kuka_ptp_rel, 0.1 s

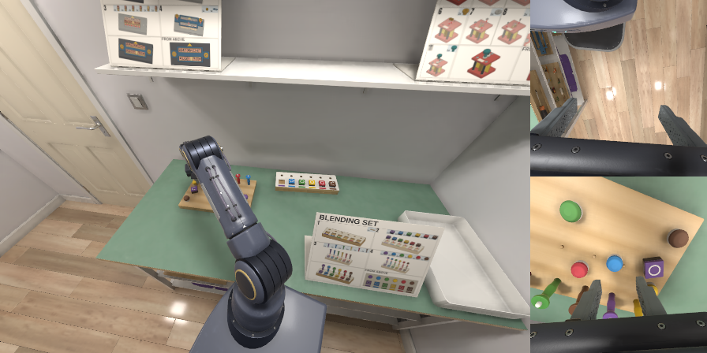R joints 22 54 -21 55 -2 54 20, 560 -540 917, 8 -10 -99, 79 62 0, 46. L joints -7 -8 7 127 -20 67 23, 279 209 1109, 0 0 -100, 0 100 0, 110. Torso joints 590. Base. Head -67 46. Camera 4 -75 1606, 27 -64 -72, -92 -39 0

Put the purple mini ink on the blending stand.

R: PTP_REL {A1 -0.54, A2 2.81, A3 0.28, A4 -3.57, A5 -0.04, A6 0.67, A7 0.65}
